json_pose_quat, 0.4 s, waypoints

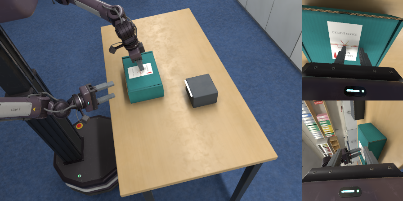R 284 -157 153, 93 34 -17, -18 0 -98, 60. L 430 22 93, 18 0 -98, 0 100 0, 36. Base. Camera 401 -830 860, 3 63 -78, 98 -19 -11
{"right": {"position": [0.284, -0.157, 0.153], "rotation": [0.540, -0.613, 0.456, -0.353], "gripper": 0.060}, "left": {"position": [0.430, 0.022, 0.093], "rotation": [0.088, -0.001, 0.996, -0.001], "gripper": 0.036}, "base": [0.000, 0.000, 0.000]}

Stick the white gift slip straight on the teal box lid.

{"right": {"position": [0.285, -0.157, 0.152], "rotation": [0.541, -0.612, 0.456, -0.354]}, "left": {"position": [0.429, 0.006, 0.101]}}
